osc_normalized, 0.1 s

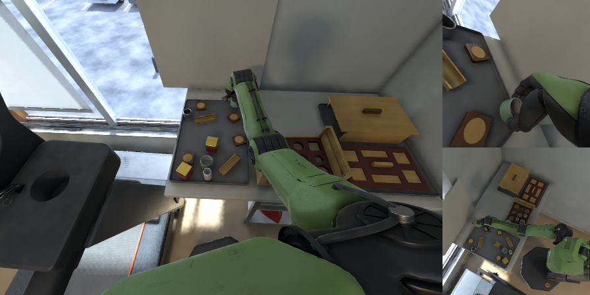R 725 -247 58, 6 -28 -96, 98 20 0, 40, tips 15 20 124, 24 74 125, 6 75 125, -10 40 61. Base. Camera 118 -18 650, 52 -14 -84, -26 -97 0

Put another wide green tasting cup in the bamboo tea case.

[-0.135, -0.069, 0.046, 0.002, 0.005, -0.072, 0.48, 0.000, 0.000, 0.000, 0.000, 0.000, 0.000, 0.000, 0.000, 0.000, 0.000, 0.000, 0.000, 0.000, 0.000, 0.000]
